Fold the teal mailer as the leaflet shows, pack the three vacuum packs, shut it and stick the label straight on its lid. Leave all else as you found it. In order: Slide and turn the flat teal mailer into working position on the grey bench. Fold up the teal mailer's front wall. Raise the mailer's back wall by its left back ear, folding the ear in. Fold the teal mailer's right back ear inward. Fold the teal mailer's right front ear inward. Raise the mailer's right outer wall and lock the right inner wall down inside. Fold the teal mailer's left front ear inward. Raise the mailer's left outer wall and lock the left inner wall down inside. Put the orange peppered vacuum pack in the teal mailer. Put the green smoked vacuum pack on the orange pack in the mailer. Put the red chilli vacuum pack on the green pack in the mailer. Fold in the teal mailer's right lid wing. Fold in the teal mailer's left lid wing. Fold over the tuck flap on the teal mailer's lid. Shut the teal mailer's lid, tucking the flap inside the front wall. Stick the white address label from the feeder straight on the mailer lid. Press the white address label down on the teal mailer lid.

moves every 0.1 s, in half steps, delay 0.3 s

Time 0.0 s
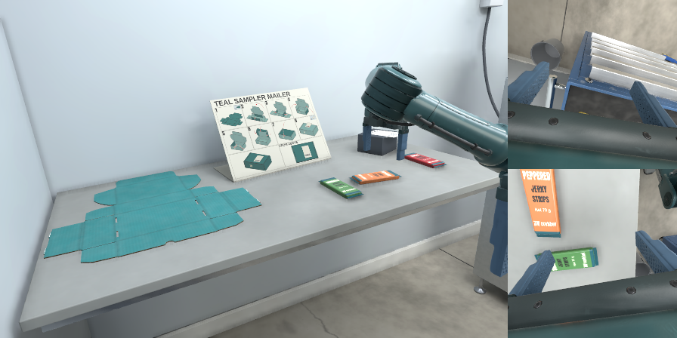C519 R585577481500600500546500411110e561525411 L560554302500600499546499411110e628512275

hold
R500496500 L500496500
R500484500e500484500 L500484500e500484500
R500468500e500466500 L500468500e500466500
R500456500e500456500 L500454500e500456500
R500448500e502454500 L500448500e499456504
R500448500e502456500 L500450500e499458504
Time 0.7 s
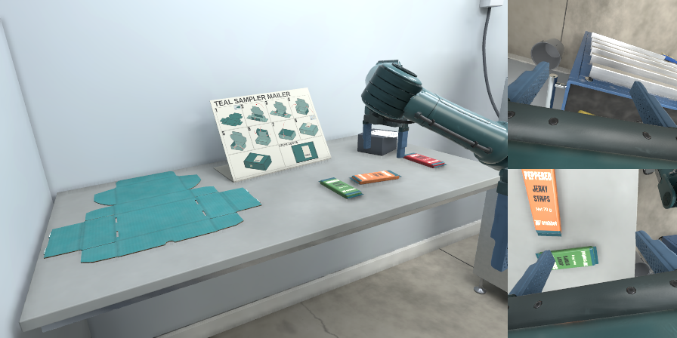C519 R585573481500600500546500411110e561522411 L560550302500600499546499411110e628509275

R500456500e500460500 L500456500e500460502
R500462500e500460500 L500462500e500460500
R500464500e500460500 L500464500e500460498
R500462500e500460500 L500460500e500460498
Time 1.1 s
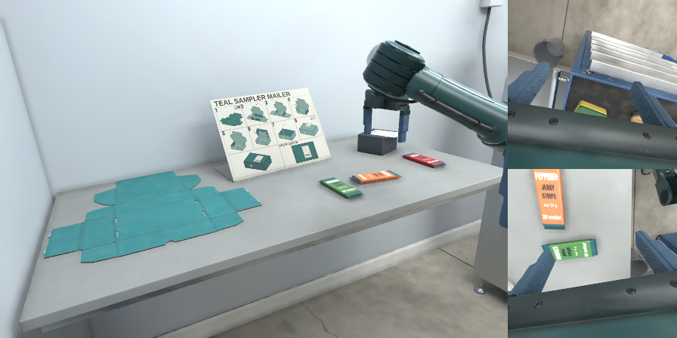C519 R585563481500600500547500411110e561512411 L560539302500600499546499411110e628499276

R500460500e500460500 L500460500e500460500
R500462500e500462500 L500464500e500460500
R500470500e498464501 L500472500e501462496
R500484500e498476501 L500484500e499474496
